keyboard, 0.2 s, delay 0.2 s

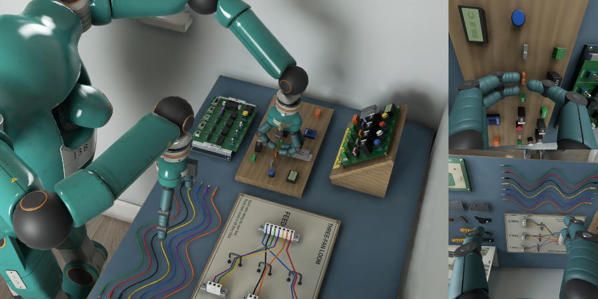R -48 1096 1016, 0 100 0, 24 0 97, 126, tips 0 -75 146, 12 74 147, -12 74 147. L 203 1324 1439, -7 100 2, -94 -7 33, 10, tips 0 14 129, 12 -13 130, -12 -13 131. Base. Camera 1357, 3 68 73, 100 -5 0

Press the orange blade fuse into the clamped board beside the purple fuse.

L> f1 s1
